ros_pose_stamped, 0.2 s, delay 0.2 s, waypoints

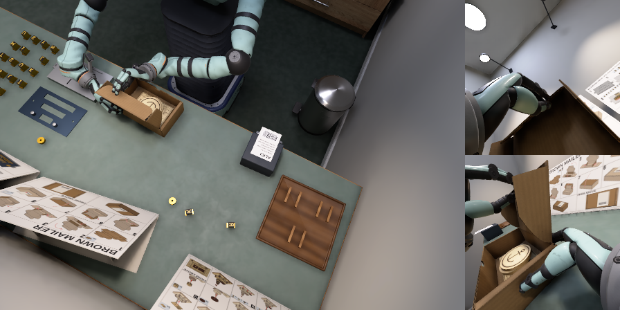R 628 -19 52, -44 79 -42, 87 49 0, 81, tips 13 -11 103, 18 90 104, 3 90 105. L 657 23 172, 97 -11 -20, -19 3 -98, 2, tips 13 -35 104, 18 -48 106, 3 -51 108. Base. Camera 990 531 1022, -34 -9 -93, -44 89 8
right_pose: {position: {x: 0.6283, y: -0.0194, z: 0.0519}, orientation: {x: -0.426, y: -0.728, z: -0.274, w: 0.463}}
right_gripper: {position: 0.0806}
right_thumb: {thumb_x: 0.0128, thumb_y: -0.0109, thumb_z: 0.1031}
right_index: {index_x: 0.0176, index_y: 0.0896, index_z: 0.1040}
right_middle: {middle_x: 0.0033, middle_y: 0.0901, middle_z: 0.1049}
left_pose: {position: {x: 0.6566, y: 0.0234, z: 0.1724}, orientation: {x: -0.513, y: 0.578, z: -0.472, w: 0.423}}
left_gripper: {position: 0.0020}
left_thumb: {thumb_x: 0.0127, thumb_y: -0.0352, thumb_z: 0.1035}
left_index: {index_x: 0.0182, index_y: -0.0484, index_z: 0.1061}
left_middle: {middle_x: 0.0030, middle_y: -0.0511, middle_z: 0.1083}
base: {forward: 0.0000, left: 0.0000, turn_left: 0.000}

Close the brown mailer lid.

right_pose: {position: {x: 0.6293, y: -0.0195, z: 0.0509}, orientation: {x: -0.424, y: -0.728, z: -0.268, w: 0.466}}
right_thumb: {thumb_x: 0.0135, thumb_y: -0.0117, thumb_z: 0.1035}
right_index: {index_x: 0.0181, index_y: 0.0877, index_z: 0.1048}
right_middle: {middle_x: 0.0034, middle_y: 0.0910, middle_z: 0.1053}
left_pose: {position: {x: 0.6708, y: 0.0218, z: 0.1576}, orientation: {x: -0.521, y: 0.584, z: -0.465, w: 0.414}}
left_gripper: {position: 0.0000}
left_thumb: {thumb_x: 0.0155, thumb_y: -0.0540, thumb_z: 0.0947}
left_index: {index_x: 0.0166, index_y: -0.0335, index_z: 0.0998}
left_middle: {middle_x: 0.0041, middle_y: -0.0355, middle_z: 0.1015}
base: {forward: -0.0001, left: -0.0002, turn_left: 0.000}
